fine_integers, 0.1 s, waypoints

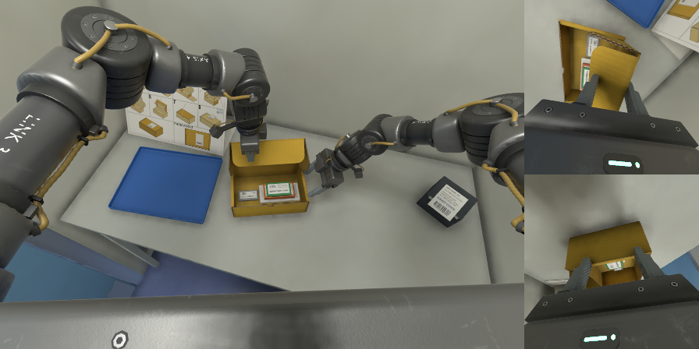R 535 -173 87, -2 51 -86, -100 -4 0, 76. L 578 17 218, 13 1 -99, 99 4 13, 46. Base. Camera 116 -2 826, 53 -2 -85, -3 -100 0
53542,-17346,8716,-19631,18804,5415,7598,57787,1706,21811,21153,21985,1537,4578,0,0,0

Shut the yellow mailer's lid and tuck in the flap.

53651,-17362,8006,-19681,18884,5294,7592,54351,1636,19853,20088,20900,3450,4526,-2,0,0
